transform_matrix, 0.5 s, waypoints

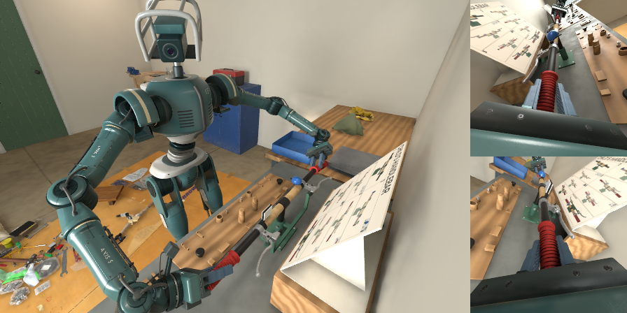R 536 -306 143, 25 92 -31, 77 0 64, 31. L 529 313 149, 27 -91 -30, -77 -1 -64, 30. Base. Camera 768 -539 656, -56 67 -49, 77 64 0
right matrix: -0.584 0.771 0.253 0.536 0.400 0.002 0.917 -0.306 0.706 0.637 -0.309 0.143; gripper: 0.031
left matrix: -0.582 -0.767 0.269 0.529 -0.403 -0.014 -0.915 0.313 0.706 -0.641 -0.301 0.149; gripper: 0.030
base: 0.000 0.000 0.000

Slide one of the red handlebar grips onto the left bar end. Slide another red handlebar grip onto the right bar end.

right matrix: -0.584 0.771 0.252 0.536 0.398 0.002 0.917 -0.307 0.707 0.637 -0.308 0.143; gripper: 0.030
left matrix: -0.556 -0.764 0.327 0.527 -0.494 -0.012 -0.869 0.308 0.668 -0.645 -0.371 0.152; gripper: 0.029
